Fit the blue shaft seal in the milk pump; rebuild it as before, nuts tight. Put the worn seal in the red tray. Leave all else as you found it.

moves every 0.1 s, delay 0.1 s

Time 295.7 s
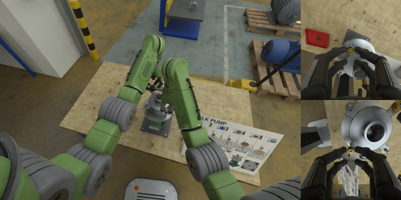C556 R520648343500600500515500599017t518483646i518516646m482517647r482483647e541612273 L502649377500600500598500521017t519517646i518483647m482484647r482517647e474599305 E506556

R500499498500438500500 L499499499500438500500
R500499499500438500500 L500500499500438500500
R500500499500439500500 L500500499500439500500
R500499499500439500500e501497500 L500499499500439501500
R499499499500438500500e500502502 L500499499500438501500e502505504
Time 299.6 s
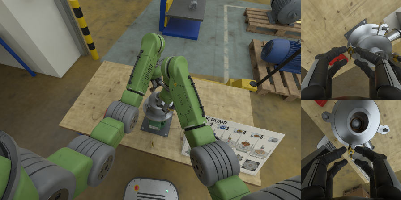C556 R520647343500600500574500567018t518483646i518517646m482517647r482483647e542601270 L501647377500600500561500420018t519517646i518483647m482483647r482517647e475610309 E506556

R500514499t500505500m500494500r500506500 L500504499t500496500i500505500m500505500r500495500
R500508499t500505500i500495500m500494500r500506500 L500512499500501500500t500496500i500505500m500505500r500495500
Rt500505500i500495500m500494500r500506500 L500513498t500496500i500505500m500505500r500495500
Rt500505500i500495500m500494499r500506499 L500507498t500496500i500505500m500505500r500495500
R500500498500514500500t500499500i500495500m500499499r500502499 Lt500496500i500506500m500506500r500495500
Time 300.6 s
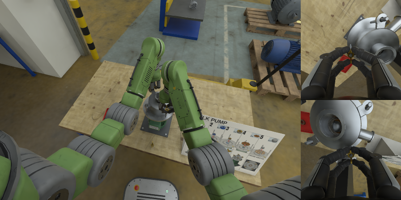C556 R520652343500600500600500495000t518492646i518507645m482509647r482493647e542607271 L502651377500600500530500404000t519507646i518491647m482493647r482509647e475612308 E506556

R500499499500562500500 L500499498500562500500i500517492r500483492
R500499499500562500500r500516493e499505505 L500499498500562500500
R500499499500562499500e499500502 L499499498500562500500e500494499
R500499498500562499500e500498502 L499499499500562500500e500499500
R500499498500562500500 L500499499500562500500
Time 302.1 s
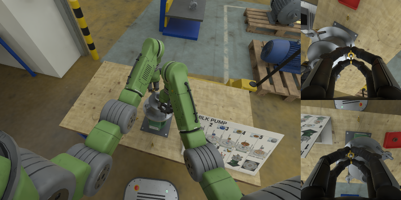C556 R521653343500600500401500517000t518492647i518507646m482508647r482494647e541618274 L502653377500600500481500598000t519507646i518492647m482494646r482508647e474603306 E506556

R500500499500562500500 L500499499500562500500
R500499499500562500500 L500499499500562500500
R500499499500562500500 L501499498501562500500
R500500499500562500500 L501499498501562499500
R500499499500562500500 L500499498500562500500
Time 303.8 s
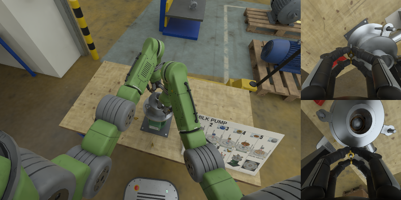C556 R520652343500600500574500567000t518492647i518507646m482508647r482493647e541617273 L502652377500600500560500420000t519507646i518492647m482493647r482508647e474595304 E506556

R500497499t500499500i500502500m500502500r500499500 L500491498t500502500i500499500m500499500r500502500
R500494498t500499500i500502500m500502500r500499500 L500488498t500502499i500499499m500499499r500502499
R500491498t500498500i500503500m500503500r500498500 L500489499500496500500t500503500i500498499m500498499r500503500
R500490499t500493499i500508500m500507499r500491499 L499494499500475500500t500507500i500493499m500492499r500507499
R500490499500496500500t500494500i500507500r500492499 L499497499500452500500m500492500r500506500
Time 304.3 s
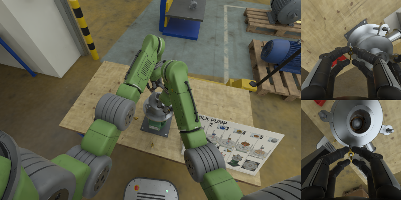C556 R520650343500600500574500567005t518489647i518510646m482511648r482491647e541616274 L502648377500600500562500421005t518510646i518490647m482491647r482511647e474593304 E506556

R500494499500475500500 L499499499500441500500i500495500
R500498499499453500500 L500499499500439500500
R500500499499441500500 L500500499500438500500
R500499499500439500500 L500499499500438500500
R500499498500438500500 L500499499500438500500t500501501
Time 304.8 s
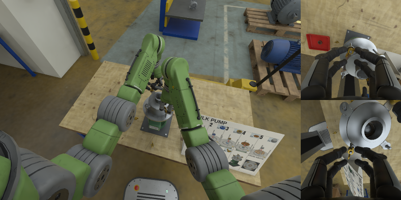C556 R521648343500600500526500596018t518483647i518517646m482517647r482483647e541611273 L502648377500600500600500509017t518516646i518483646m482483647r482516647e474598305 E506556

R500499498500438500500 L500499498500438500500
R499499499500438501500 L500500498500438500500
R500500499500439500500 L500500499500438500500
R500499499500438500500e500495500 L499499499500438500500e501504503
R500499499500438500500 L499499499500439500500
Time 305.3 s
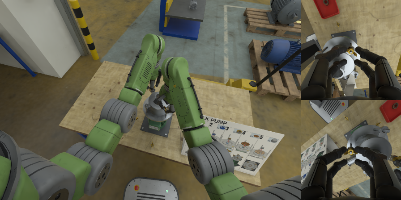C556 R520648343500600500424500566018t518483647i518517646m482517647r482483647e542606272 L502648377500600500534500594018t518517647i518483646m482483647r482517647e474603306 E506556

R500499499500438500500 L499500498500439500500
R500500499500439500500 L500499499500438500500
R499500499500438500500 L500499499499438500500
R500499499500438500500 L500499499499438500500e502510506
R500499499500438500500 L500499499500438500500
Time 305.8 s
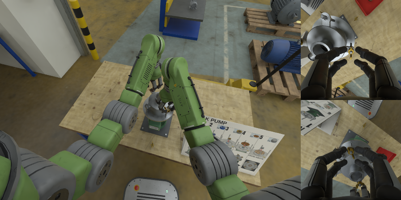C556 R520648343500600500408500460018t518483647i518517646m482517647r482483647e542602271 L502648377500600500431500572018t518517647i518483646m482483647r482517647e475607307 E506556

R500499498500439500500e499500502 L500499499500439500500e501502502
R500499498500438500500 L500499498500438500500
R500500498500438500500e500498500 L499499498500438500500e500498501
R500500499500438500500 L499499498500438500500
R500499499500438500500e499520506 L500499499500438500500e500497501
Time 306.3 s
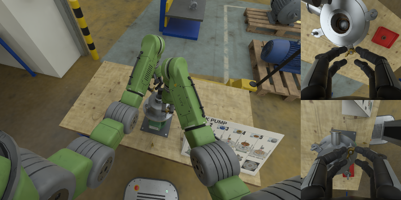C556 R520649343500600500496500400018t518483647i518517646m482517647r482483647e542601270 L502649376500600500405500468018t518517647i518483646m482483647r482517647e475610308 E506556

R500499499500439501500e499524506 L500500499500439500500e500496501
R499499499500438501500e499512503 L500499499500439500500e500496501
R500499499500438500500e500500501 L500498499500438500500e500497501
R500500498500438500500 L499500498500438500500
R500499498500438500500 L499500498500438500500
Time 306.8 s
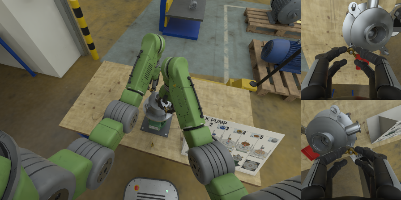C556 R520648343500600500582500443018t518483647i518517646m482517647r482483647e542605271 L502647377500600500476500403018t518517647i518483646m482483647r482517647e475608308 E506556

R500499499500438500500 L500499498500442500500
R499500499500438501500 L500498499500463500500
R499500499500442501500 L499499499501486500500e501506502
R500499499500463500500
R500499499500486500500 L500499498500500500500
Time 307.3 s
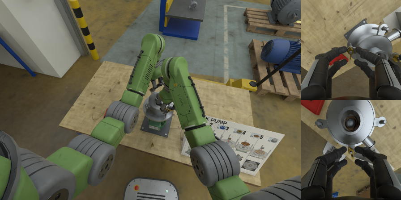C556 R520648343500600500582500558018t518483647i518517646m482517647r482483647e542600270 L502648377500600500560500420018t518517647i518483646m482483647r482517647e475611309 E506556

hold
Re499510502
Re499510502
hold
hold
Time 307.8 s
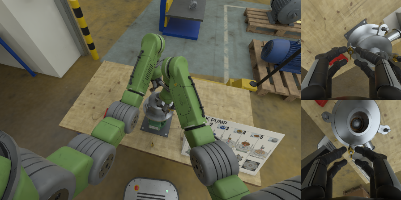C556 R520647343500600500574500567018t518483647i518517646m482517647r482483647e542602271 L502647377500600500561500420018t518517647i518483646m482483647r482517647e475611309 E506556

R500508499t500503500i500498500m500497500r500503500 Lt500496500i500502500m500503500r500497500
R500515499501501500500t500506500i500496500m500495500r500505500 L499501498t500494500i500505500m500505500r500495500
R500513498 L499508498t500494500r500495500
Rt500506500i500496500m500495500r500505500 L499514499500501500500t500494500i500505500m500505500r500495500
Rt500506500i500496500m500495500r500505500 L500511499t500494500i500505500m500505500r500495500
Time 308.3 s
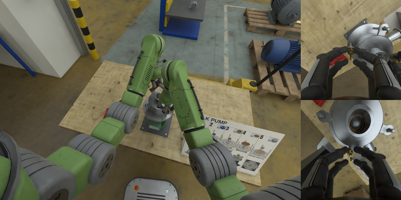C556 R520651343500600500575500567012t518487647i518515646m482514647r482486647e542605270 L502648377500600500560500420011t518513647i518486647m482486647r482514647e475612309 E506556

R500499499500504500500t500506500i500496500m500495500r500505500 Lt500494500i500505500m500505500r500495500
R500499499500525500500t500501499i500496500m500495500r500505500 Lt500498500i500505500m500505500r500495500
R500499499500547500500i500496500m500500499r500505500 L499499499500504500500t500500499i500500499m500505500r500499500
R500500499500558500500i500495500r500501500 L499500499500525500500t500495497i500506497m500505497r500494497
R500500499500561500500i500495500m500500499 L500500499500547500500t500490496i500512495m500510495r500488494
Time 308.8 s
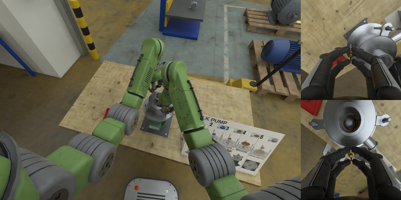C556 R520652343500600500588500547003t518491647i518510647m482510647r482492647e542607271 L502652377500600500559500420001t518507648i518490647m482491647r482509648e475614309 E506556

R500499499500562500500t500505498i500497498m500493498r500504498 L500499498500558500500t500488495i500517493m500513493r500482491
R500499499500562500500t500509496i500493496m500487495r500511495 L499499498500561500500i500516493
R500500499500562500500t500513494i500488493m500482492r500516492e499503504 L499499499500562499500i500517492e500495500
R500499499500562500500m500484493e499498502 L500499499500562499500e499497500
R500499499500562500500e500497502 L500499499501562500500i500516493e500499501
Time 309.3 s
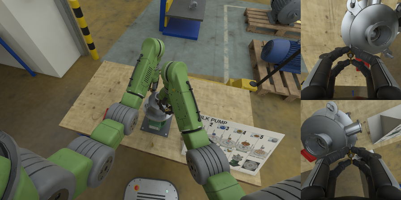C556 R520652343500600500575500434000t518491647i518506646m482509646r482494646e542612272 L502652376500600500464500407000t518505646i518491647m482493646r482508647e475612308 E506556

R500499499500562500500t500511495 L500499499501562500500
R500499499500562500500 L500499499500562500500
R500499499500562500500 L500499499500562500500
R500499498499562500500 L500499499500562500500
R500499499499562500500 L501499499500562500500
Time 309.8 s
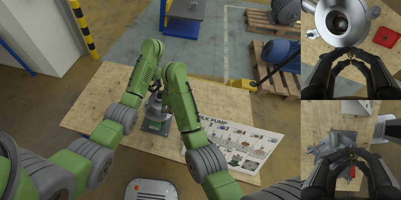C556 R520653343500600500472500404000t518491646i518506646m482509646r482494646e541615273 L501653377500600500400500492000t518505646i518491647m482493646r482508647e474610307 E506556

R500499499500562500500 L501499499500562500500
R500499498500562499500 L501499498501562500500
R500499498500562500500 L501499498501562500500
R500499498500561500500 L501499498500562500500
R500499498500562500500 L501499498500562500500
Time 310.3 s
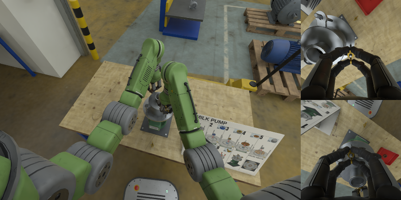C556 R521653343500600500401500483000t518491646i518506646m482509646r482494646e541618274 L501653377500600500449500586000t518505646i518491647m482493646r482508647e474607306 E506556

R500499499500562500500 L500499498500562500500
R500499499500562500500 L500499498500562500500
R500499499500562500500 L500499498500562500500i500517492
R500499499500562500500 L500499498500562499500
R500499499500562500500 L500499498500562499500
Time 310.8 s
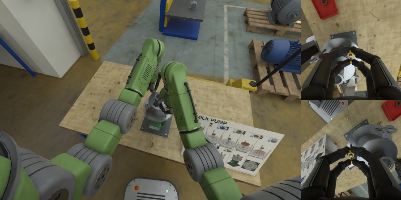C556 R520653343500600500442500581000t518491646i518506646m482509646r482494646e541618274 L501653377499600500555500583000t518505646i518491647m482493646r482508647e474602305 E506556

R500499499501562500500 L500499498500562500500
R500499499501562500500 L500499498500562500500
R500499499500562500500 L500499498500562500500
R500499499500558500500e500495500 L499499498500562500500e500495501
R500499499501537500500 L499499498500562500500
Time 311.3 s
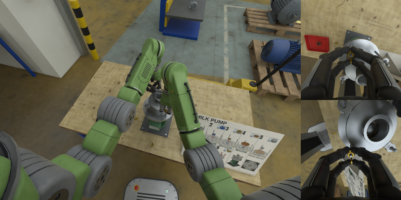C556 R520653343500600500548500588000t518491646i518506646m482509646r482494646e541618274 L502653377500600500599500486000t518505646i518491647m482493646r482508646e474597305 E506556

R500499499501514500500 L499499498500558500500
L499499498500537500500
L499499499500514500500
R500499499500500500500
L499499499500500500500
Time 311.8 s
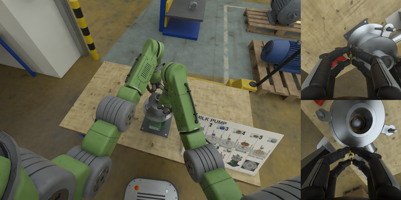C556 R520654343500600500574500567000t518491646i518506646m482509646r482494646e541618273 L502654377500600500561500420000t518505646i518491647m482493646r482508646e473595304 E506556

hold
Rt500508496i500491496m500488495r500511495 Lt500493497i500513495m500509496r500488495
R500498499t500503499i500497499m500496499r500504499 L499498499t500498499i500504498m500503499r500496498
R500497499t500499500i500501500m500501500r500499500 L499497499t500501500i500499500m500499500r500501500
R500494499t500499500i500501500m500501500r500499500 L499494499t500501500i500499500m500499500r500501500
R500490499t500498499i500502499m500502499r500499499 L500490498t500501500i500498500m500498500r500501500
R500489498t500498499i500502499m500502499r500498499 L500488498t500502500i500498500m500498500r500501500
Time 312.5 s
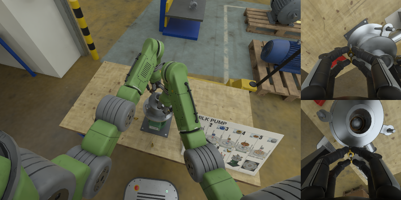C556 R520652343500600500574500567003t518489647i518508646m482511647r482492647e541618273 L501652377500600500561500420003t518508647i518489647m482492646r482511647e473595304 E506556

R499490498500497500500t500495500i500506500m500506500r500493499 L500490498500496500500t500506499i500494500m500494500r500505499
R500494499500478500500i500508501r500491500 L500494499500478500500t500509500i500493500m500493500r500507500
R500497500500457500500 L500498499500458500500i500496500m500494500r500505500
R500500499500446500500 L500499499500447500500m500496500r500503500
R499500499500444500500t500499500 L500499499500445500500
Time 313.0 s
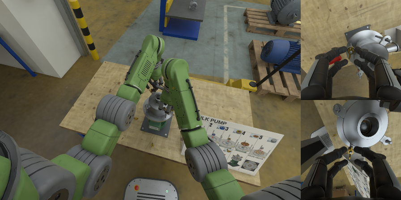C556 R521649343500600500541500591016t518484647i518515646m482516647r482484646e541613273 L502649377500600500587500451018t518517647i518483647m482485646r482516647e474595305 E506556

R500499499500444500500 L499499499500445500500
R500499498500444500500i500501500 L499499498500445500500
R500499498500445500500 L500499498500445500500
R499500499500445500500 L500499499500444500500
R500500499500444500500 L500500499500444500500
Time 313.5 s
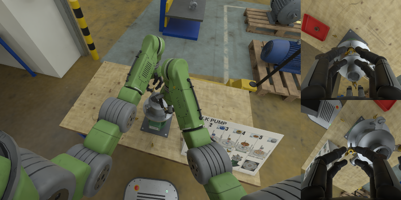C556 R521649343500600500453500588018t518483647i518517646m482517647r482483646e542609272 L502649377500600500593500538018t518517647i518483647m482483646r482517647e474600305 E506556

R500499499500444500500e500494500 L500500499500445500500
R500499499500445500500e500499502 L500499499500445500500e501505503
R500500498500445500500 L500499499500445500500
R500499499500444500500 L500498499500445500500
R500499498500444500500 L500499498500445500500
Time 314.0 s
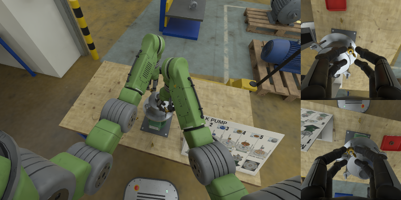C556 R521648343500600500400500497018t518483647i518517646m482517647r482483646e542605271 L502648377500600500508500600018t518517647i518483647m482483646r482517647e474603306 E506556

R499499499500444500500 L499499498500445500500
R499499499500448500500 L499500498500449500500
R500499499500467500500 L499500499500467500500
L500499499500487500500
R500500499500498500500 L500499499
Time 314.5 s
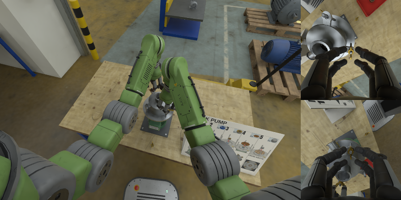C556 R520648343500600499433499426018t518483647i518517646m482517647r482483646e542600271 L502648377500600500434500575018t518517647i518483647m482483646r482517647e475607307 E506556

Re498522505
Re499522505
hold
hold
R500508499501501500500t500503500i500498500m500497500r500502500e500511501 L500508498500501500500t500496500i500503500m500502500r500497500e500499501
R500515499t500505500i500496500m500495500r500504500 L500515498t500494500i500506500m500504500r500495500
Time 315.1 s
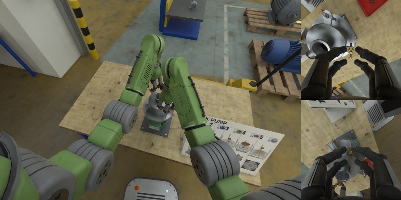C556 R520648343500600500433500426018t518483647i518517646m482517647r482483646e542600271 L502648377500600500434500575018t518517647i518483647m482483646r482517647e475607307 E506556

R500513498500501500500t500505500i500496500m500495500 L500512499500501500500t500494500m500504500r500495500
Rt500505500i500496500m500495500r500504500 L500503500t500494499i500506499m500504500r500495500
Rt500505500i500496500m500495500r500504500 L499500499t500494500i500506500m500505500r500495500
R500499498500503500500t500505500i500496500m500495500r500504500 L499500498500504500500t500494500i500505500r500495500
R500499499500516500500t500505500i500495500m500494500r500504500e500499502 L499499498500524500500t500500499i500505500m500505500r500495500e501501502
